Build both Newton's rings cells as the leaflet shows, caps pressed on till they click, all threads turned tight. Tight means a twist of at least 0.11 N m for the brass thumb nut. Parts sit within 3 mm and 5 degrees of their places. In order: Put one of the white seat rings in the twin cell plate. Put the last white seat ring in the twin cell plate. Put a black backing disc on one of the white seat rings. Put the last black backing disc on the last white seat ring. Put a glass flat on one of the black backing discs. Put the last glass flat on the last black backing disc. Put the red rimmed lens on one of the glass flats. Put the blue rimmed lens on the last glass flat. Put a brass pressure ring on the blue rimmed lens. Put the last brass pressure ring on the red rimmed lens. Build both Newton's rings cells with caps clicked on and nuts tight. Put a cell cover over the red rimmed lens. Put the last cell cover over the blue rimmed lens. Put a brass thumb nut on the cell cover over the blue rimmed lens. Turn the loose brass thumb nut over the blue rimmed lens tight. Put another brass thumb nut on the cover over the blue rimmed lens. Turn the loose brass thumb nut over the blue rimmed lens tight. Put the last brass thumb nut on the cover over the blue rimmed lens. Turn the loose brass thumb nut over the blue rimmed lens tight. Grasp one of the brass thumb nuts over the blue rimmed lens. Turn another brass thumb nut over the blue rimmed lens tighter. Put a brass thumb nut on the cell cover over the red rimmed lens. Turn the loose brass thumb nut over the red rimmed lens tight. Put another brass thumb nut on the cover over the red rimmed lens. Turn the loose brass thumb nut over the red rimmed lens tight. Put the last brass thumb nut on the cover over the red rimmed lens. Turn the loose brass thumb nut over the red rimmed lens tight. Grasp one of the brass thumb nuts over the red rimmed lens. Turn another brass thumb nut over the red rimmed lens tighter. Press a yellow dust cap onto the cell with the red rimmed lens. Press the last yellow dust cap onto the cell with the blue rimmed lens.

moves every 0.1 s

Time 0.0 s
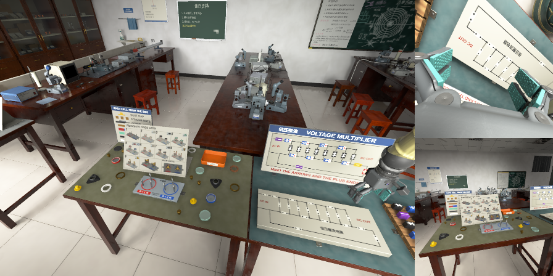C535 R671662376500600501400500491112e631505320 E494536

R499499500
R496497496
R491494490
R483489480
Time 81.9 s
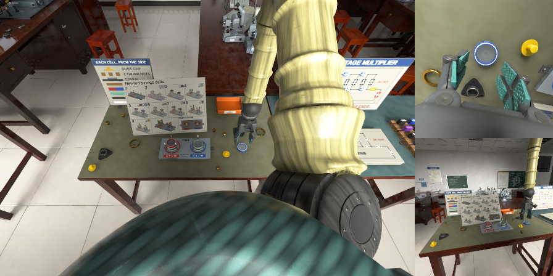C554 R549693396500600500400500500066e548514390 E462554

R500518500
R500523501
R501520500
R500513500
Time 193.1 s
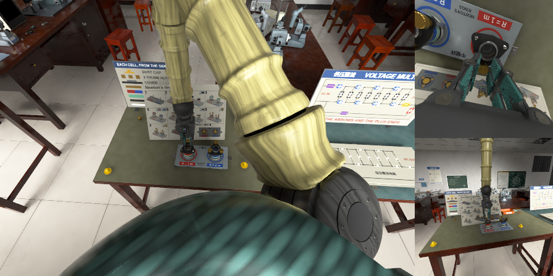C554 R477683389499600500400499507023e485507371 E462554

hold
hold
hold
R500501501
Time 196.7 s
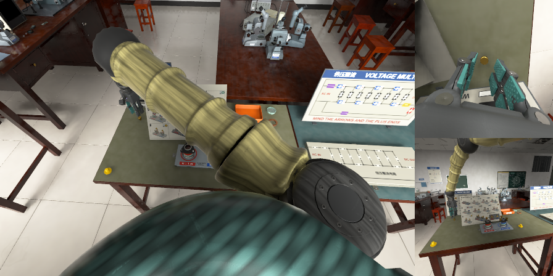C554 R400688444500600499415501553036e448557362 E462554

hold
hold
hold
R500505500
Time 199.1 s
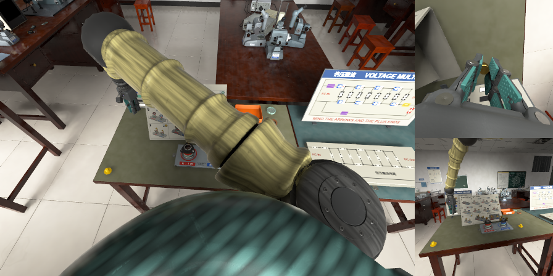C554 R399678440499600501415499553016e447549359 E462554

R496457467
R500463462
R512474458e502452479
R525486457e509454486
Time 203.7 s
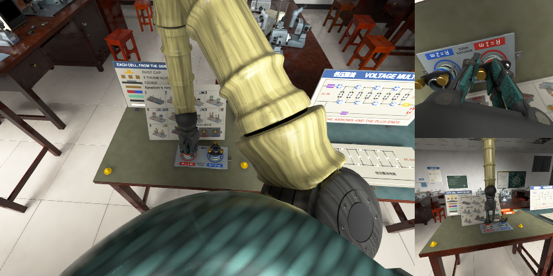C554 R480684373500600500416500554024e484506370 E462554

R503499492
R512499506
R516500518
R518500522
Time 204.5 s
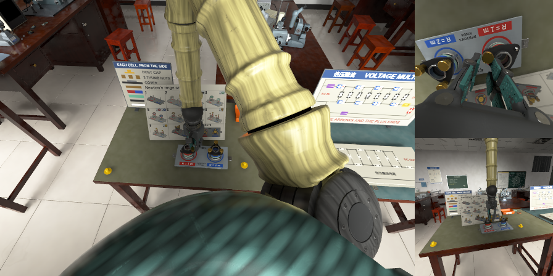C554 R486684382499600500415500553023e490506374 E462554

R485499482
R483499477
R484499477
R493499484
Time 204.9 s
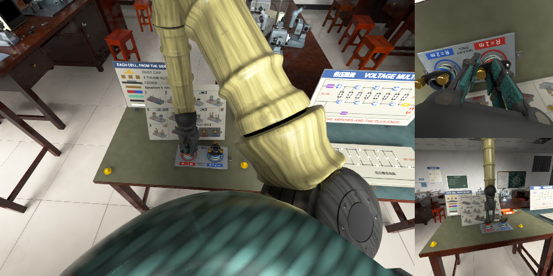C554 R481683373500600500415500553023e483506370 E462554

R503500493
R511500505
R515500517
R518500522
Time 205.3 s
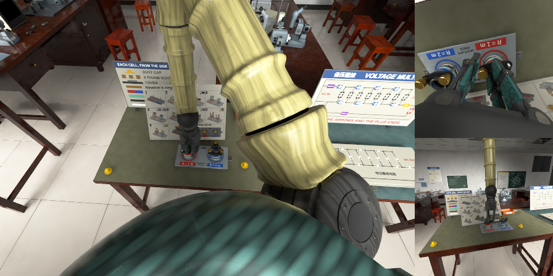C554 R484683375500600500415499553024e488506372 E462554

R517500522
R507500516
R497500507
R490500494
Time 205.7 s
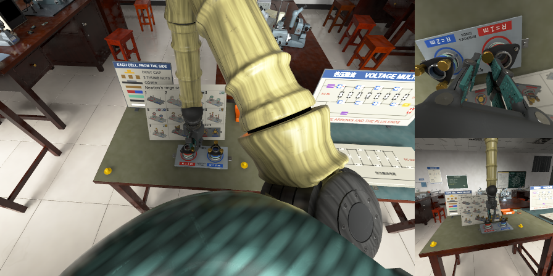C554 R486684382500600500415500553023e490506374 E462554

R485499482
R482499477
R484499478
R493499484
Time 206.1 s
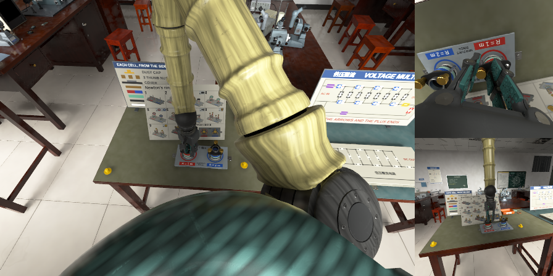C554 R481684374500600500415500553024e483506370 E462554

R503499492
R511500505
R515500517
R518500522
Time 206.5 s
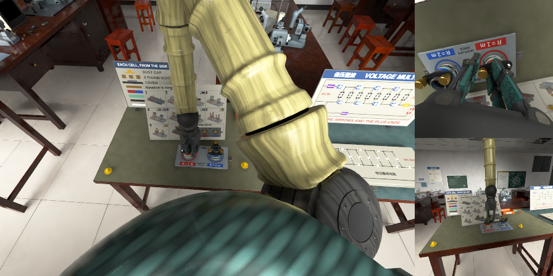C554 R484683375499600500415499553024e488506372 E462554

R517500522
R508500516
R498500507
R489500494
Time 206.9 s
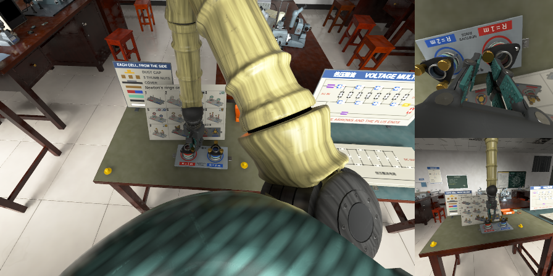C554 R486684382499600500415500553023e491506374 E462554

R484499482
R482499477
R484499477
R493499484
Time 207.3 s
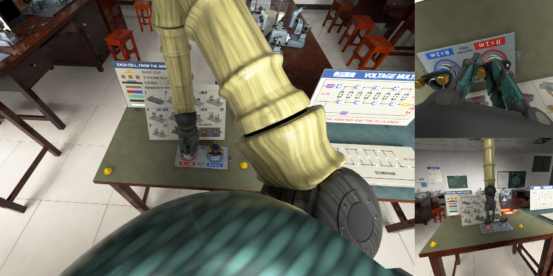C554 R481684373500600500415500553023e483506370 E462554

R503499492
R511500505
R516500517
R518500523
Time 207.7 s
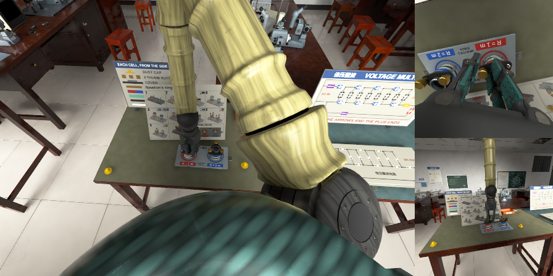C554 R484683375500600500415499553024e488505372 E462554

R517500523
R509500518
R499501508
R492500493
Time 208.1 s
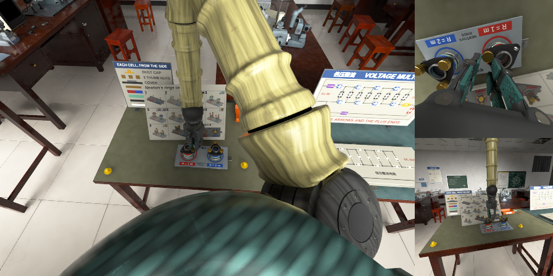C554 R486684382499600500415500553023e491506374 E462554

R489499481
R493499485
R498500494
hold
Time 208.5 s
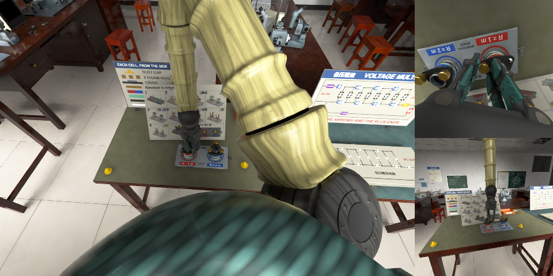C554 R484683377500600500415500553023e488506372 E462554

hold
hold
hold
R499499499
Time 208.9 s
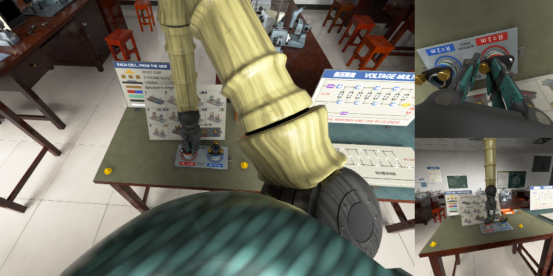C554 R484683377500600500415500553023e488506372 E462554

hold
hold
hold
hold
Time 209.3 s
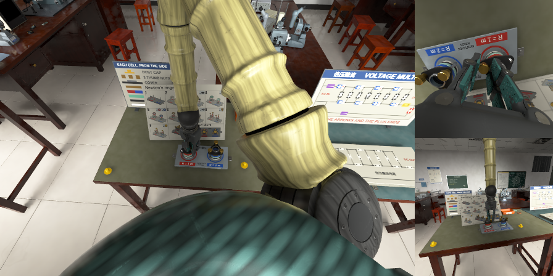C554 R483683377500600500415500553023e487506372 E462554

hold
hold
hold
hold
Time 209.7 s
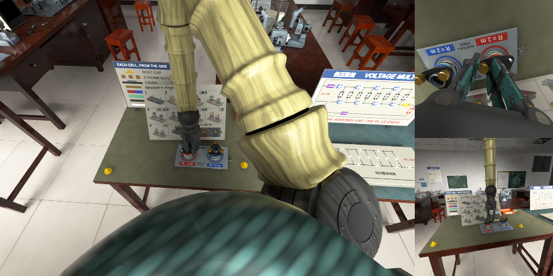C554 R483683377500600500415500553023e487506372 E462554

hold
hold
hold
hold
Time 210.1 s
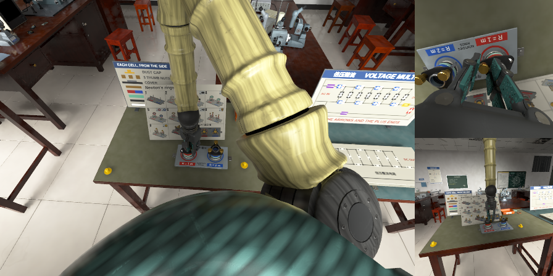C554 R483683377500600500415500553023e487506372 E462554

hold
hold
hold
hold
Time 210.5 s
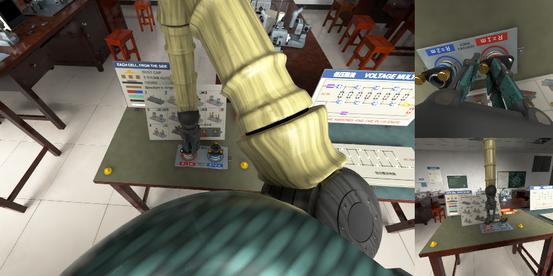C554 R483683377500600500415500553023e487506372 E462554

hold
hold
hold
hold
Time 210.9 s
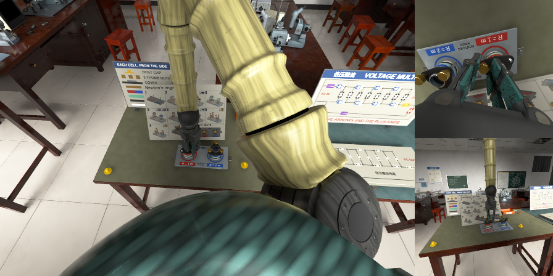C554 R483683377500600500415500553023e487506372 E462554

hold
hold
hold
hold
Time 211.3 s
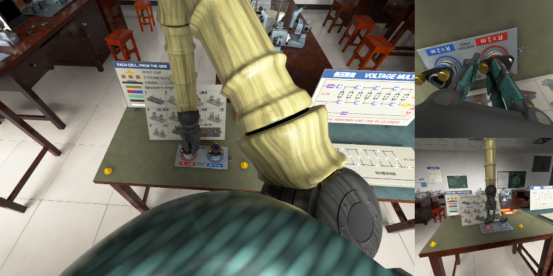C554 R483683377500600500415500553023e487506372 E462554

hold
hold
hold
hold
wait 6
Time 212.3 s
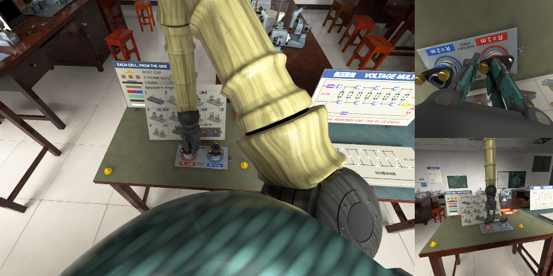C554 R483683377500600500415500553023e487506372 E462554

hold
hold
hold
hold
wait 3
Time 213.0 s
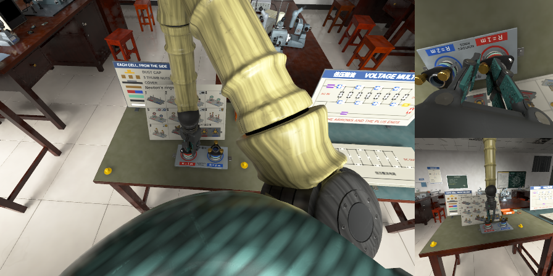C554 R483683377500600500415500553023e487506372 E462554

hold
hold
hold
hold
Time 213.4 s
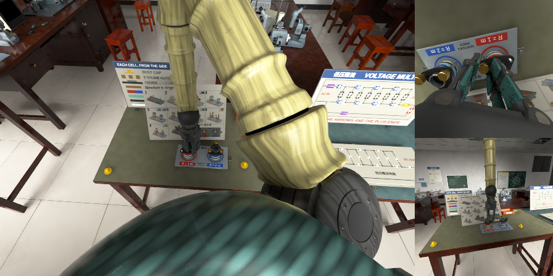C554 R483683377500600500415500553023e487506372 E462554

hold
hold
R499500499500500500507
hold
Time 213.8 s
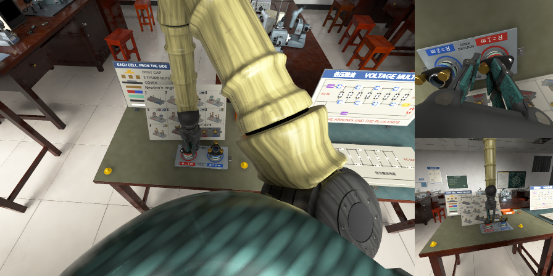C554 R483683377500600500415500553023e487506372 E462554

R500499500
hold
R500498500
R500492500
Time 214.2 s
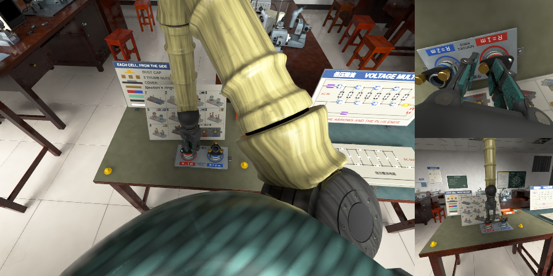C554 R483683377500600500415500553030e487505372 E462554

R500482502500499500500
R500470508500497500500
R499461516500494500506
R500457523500492500500
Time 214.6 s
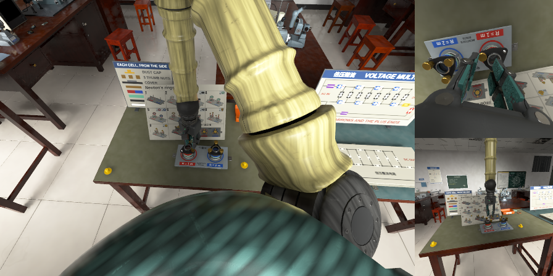C554 R483671381500600500413499549033e489494365 E462554

R500456527500491500500
R499457530500491500500e514470478
R499457529500491500500e515473480
R500457529500491499500e514475481
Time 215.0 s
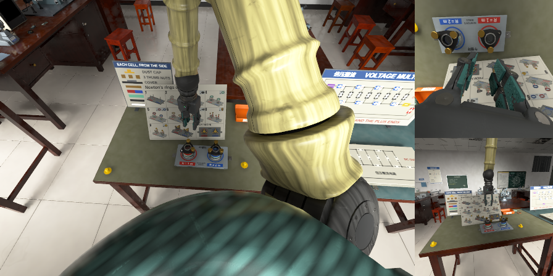C554 R483651393499600500407499537036e496480355 E462554

R499458529500491499500e514478484
R500460533500490500500e516483488
R502464537500489500500e518488495
R505471542500489500500
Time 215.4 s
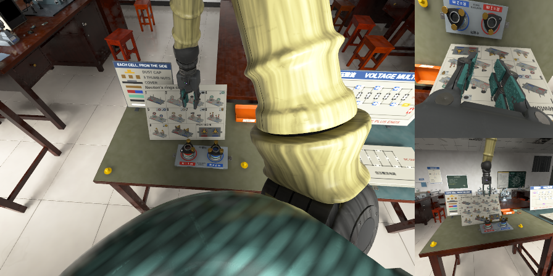C554 R484633408499600500402499522036e504472350 E462554

R507480546500489500500
R509490549500489500500
R510499549500489500500
R512507549500490500500
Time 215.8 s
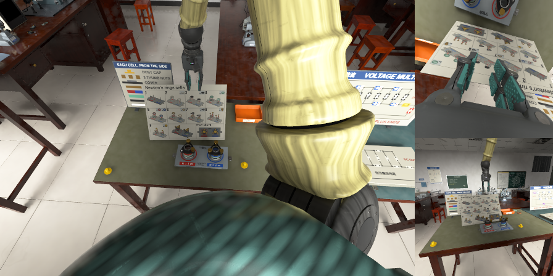C554 R487628426499600500400499507036e512476358 E462554

R513512549500490500500
R513515548501490500500
R513518547501491500500
R513521544501491500500
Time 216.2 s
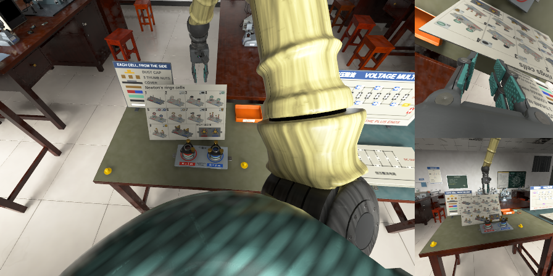C554 R494634450500600499401500490036e519489372 E462554

R513526539501490500500
R511537526501491500500
R508547513501494500500
R503551504501497500500
